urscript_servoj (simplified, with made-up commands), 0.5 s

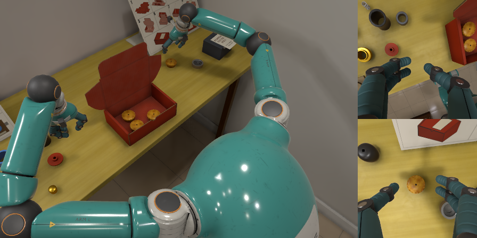R joints 112 76 -67 80 -96 82 -58, 672 -345 102, 38 -4 -92, -4 -100 3, 68, tips 0 -43 145, 12 41 147, -12 42 146. L joints 107 83 -44 105 -76 102 -58, 504 258 172, 17 -14 -97, -36 -93 7, 23, tips 0 21 145, 12 -19 146, -12 -19 146. Torso joints 365. Base. Camera -80 407 883, 42 -47 -78, -70 -71 5
right: servoj([1.9520, 1.3228, -1.1638, 1.3877, -1.6734, 1.4366, -1.0082])
right: rq_move(118)
right: set_thumb([0.000, -0.043, 0.145])
right: set_index([0.012, 0.041, 0.147])
right: set_middle([-0.012, 0.042, 0.146])
left: servoj([1.8739, 1.4460, -0.7720, 1.8315, -1.3248, 1.7849, -1.0202])
left: rq_move(209)
left: set_thumb([0.000, 0.021, 0.145])
left: set_index([0.012, -0.019, 0.146])
left: set_middle([-0.012, -0.019, 0.146])
set_torso([0.365])
set_base([0.000, 0.000, 0.0000])

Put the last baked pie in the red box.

right: servoj([1.9025, 1.3335, -1.1694, 1.4430, -1.6934, 1.3892, -0.9661])
right: rq_move(134)
right: set_thumb([0.000, -0.037, 0.145])
right: set_index([0.012, 0.037, 0.147])
right: set_middle([-0.012, 0.038, 0.146])
left: rq_move(207)
left: set_index([0.012, -0.020, 0.146])
left: set_middle([-0.012, -0.020, 0.146])
set_base([0.000, 0.000, -0.0001])
